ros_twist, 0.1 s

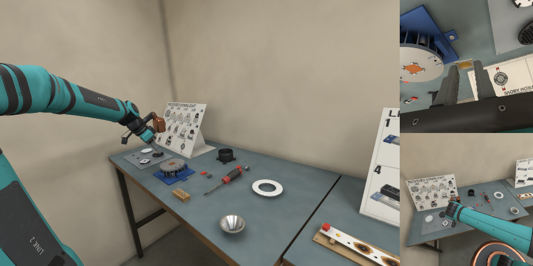R 447 338 98, 48 4 -88, 1 100 4, 23. Camera 175 -485 399, 51 81 -28, 83 -55 -11

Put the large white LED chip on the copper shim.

twist: {linear: {x: 0.037, y: -0.206, z: -0.021}, angular: {x: -0.09, y: -0.18, z: 0.33}}
gripper: {position: 0.021}
